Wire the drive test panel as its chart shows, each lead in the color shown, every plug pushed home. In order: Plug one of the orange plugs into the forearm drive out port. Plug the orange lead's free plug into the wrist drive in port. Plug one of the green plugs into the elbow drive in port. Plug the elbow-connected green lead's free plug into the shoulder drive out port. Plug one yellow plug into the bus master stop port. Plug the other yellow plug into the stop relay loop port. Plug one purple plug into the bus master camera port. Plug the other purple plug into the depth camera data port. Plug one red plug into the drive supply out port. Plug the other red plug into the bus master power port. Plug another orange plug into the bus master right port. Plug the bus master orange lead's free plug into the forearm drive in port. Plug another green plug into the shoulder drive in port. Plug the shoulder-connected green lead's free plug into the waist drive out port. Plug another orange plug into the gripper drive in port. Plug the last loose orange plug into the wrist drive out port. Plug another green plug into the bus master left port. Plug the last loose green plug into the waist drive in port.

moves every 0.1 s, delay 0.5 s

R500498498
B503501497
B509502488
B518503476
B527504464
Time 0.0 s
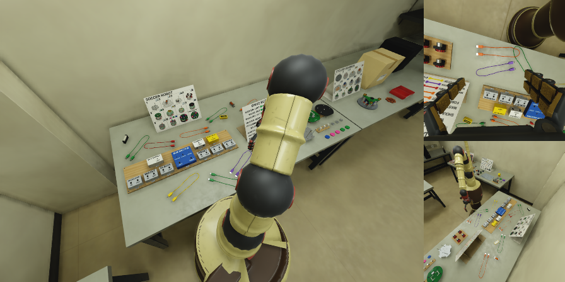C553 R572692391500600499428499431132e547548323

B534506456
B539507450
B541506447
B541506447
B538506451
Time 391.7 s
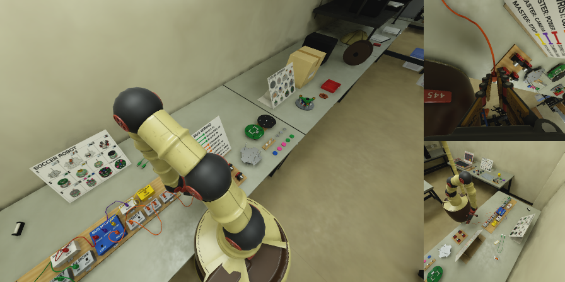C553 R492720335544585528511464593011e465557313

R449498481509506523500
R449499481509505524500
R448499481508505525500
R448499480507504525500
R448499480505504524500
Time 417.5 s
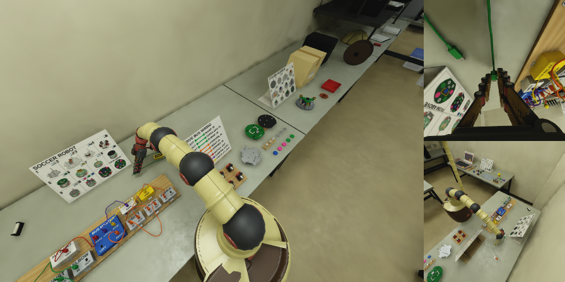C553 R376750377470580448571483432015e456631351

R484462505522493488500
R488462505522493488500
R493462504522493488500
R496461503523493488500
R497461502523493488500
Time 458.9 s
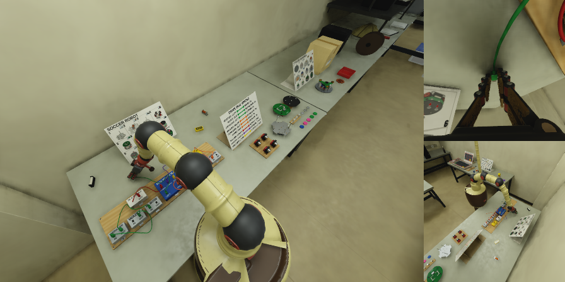C553 R368761372442580489494483402015e450615343

R501478500
R502483499
R502491499
hold
hold
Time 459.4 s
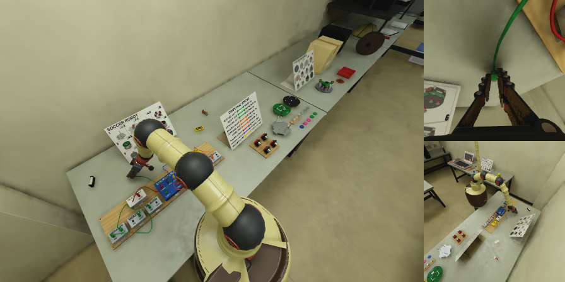C553 R368753372442580490494483402015e451609342

R501486499501500500500
R502472498503500499500
R502459495509500498500
R504454491514499496500
R505450487519499493500
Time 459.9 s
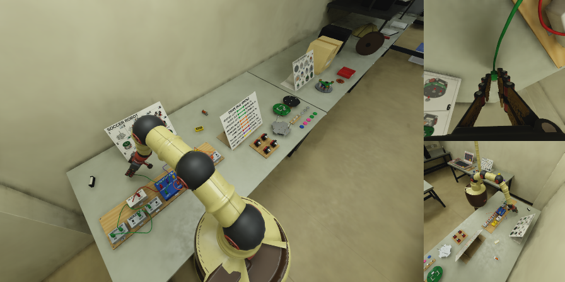C553 R368751372442581489494483402015e452606342

R506450483521498490500
R508458476521498488500
R509467471520498487500
R510478469518498486500
R511485468516498485500
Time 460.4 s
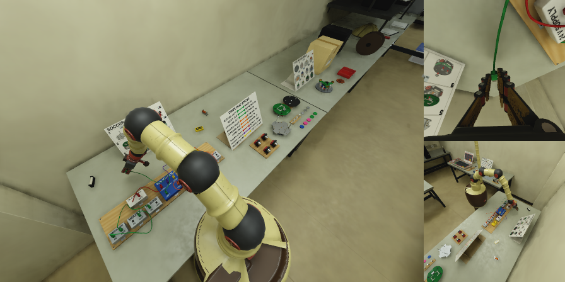C553 R369731369446584504495502400015e454586330

R513493466514499484500
R513494463514498482500
R515495459514497478500
R516496457513497476500
R515499456510498474500
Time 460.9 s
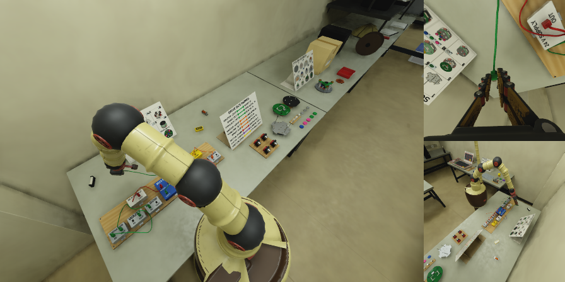C553 R372715356465588532503535406015e450567310

R513500457507497474500
R513501458505497473500
R514501459503497473500
R514502458500497472500
R514505457498497472500
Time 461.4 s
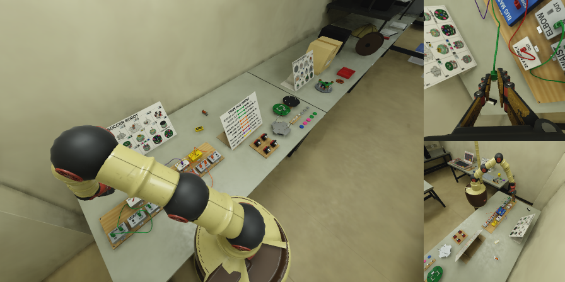C553 R379713334500585552527550418015e442568290

R514509457497498473500
R514517459496498474500
R512525463495498475500
R510534473494498477500
R508539483494498481500
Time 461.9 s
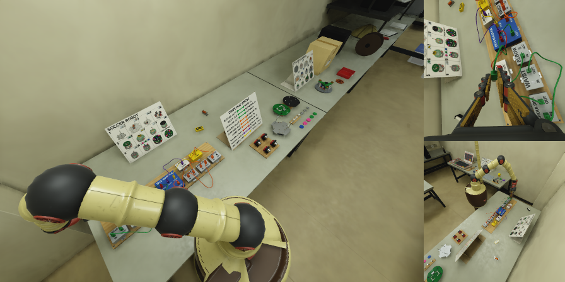C553 R386715313536575555553532421015e432582276

R506538491496499488500
R505532496498499494500
R503523498
R503515499
hold
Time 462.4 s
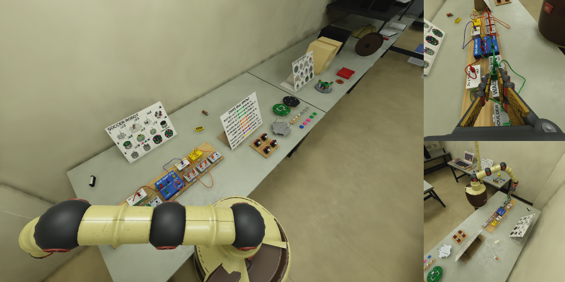C553 R390728299560561551562504422015e422609268

hold
hold
R501499501
R501499500
R500500499
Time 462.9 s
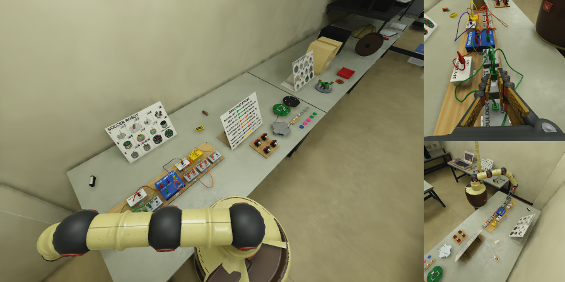C553 R391740298563558551563499422015e419622267

R499501498
R498503498
R498503497500501501500
R499502498
R501502499
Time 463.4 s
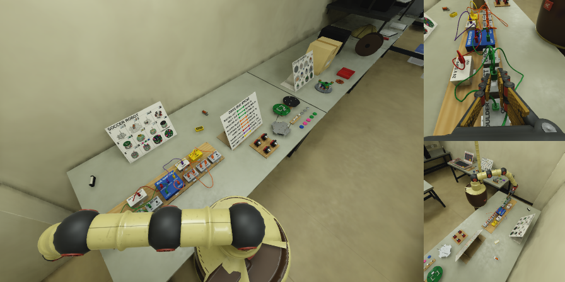C553 R390740297563559551563499422015e419622267

R503502501
R504501501
R503501501
R503501501
R502501501
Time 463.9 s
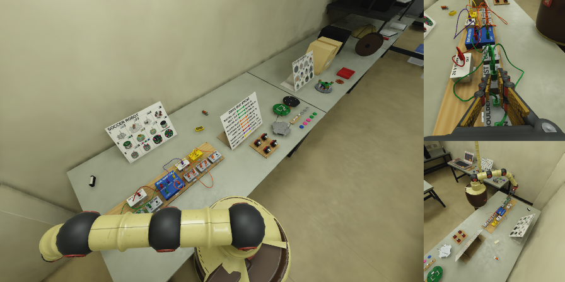C553 R389743297563559550562499422015e419625267

R502502500
R501503499
R501503499
R502504499
R502506500499500502500
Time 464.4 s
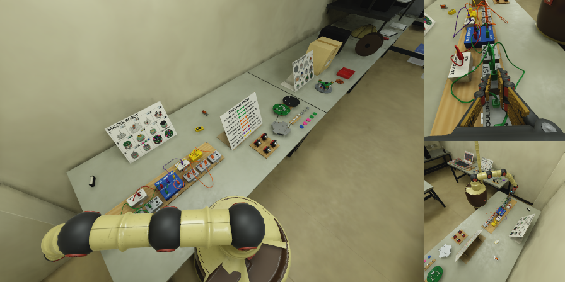C553 R390744297563559550562499422015e419626267

R503508500498500503500
R503510500
R504507500498500501500
R504508500
R504508500
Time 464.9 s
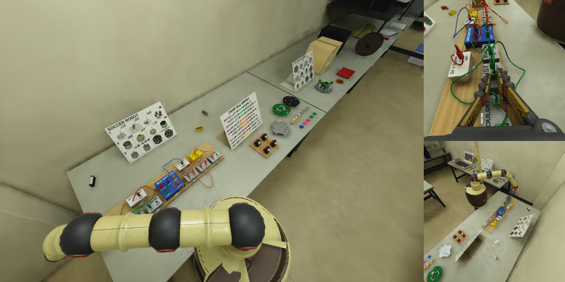C553 R389745297563558551562500422015e418629267

hold
hold
hold
hold
hold
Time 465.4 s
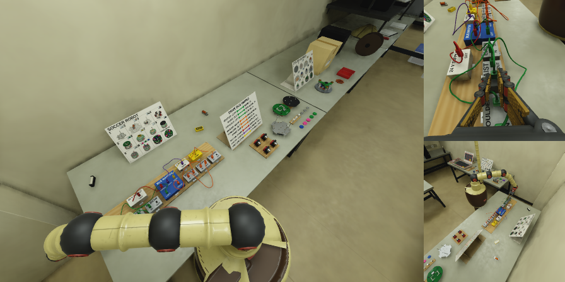C553 R388747297562560550563500422014e418629267

R505503499
R506500498499500500510
R506499498499501500508
hold
hold
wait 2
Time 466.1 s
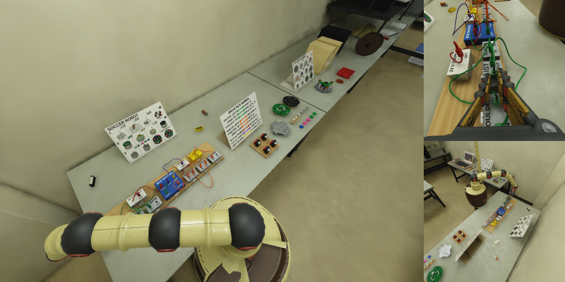C553 R388747297562560550563500422014e418629267

R502498500
R503496501
R505495502
hold
R503497501
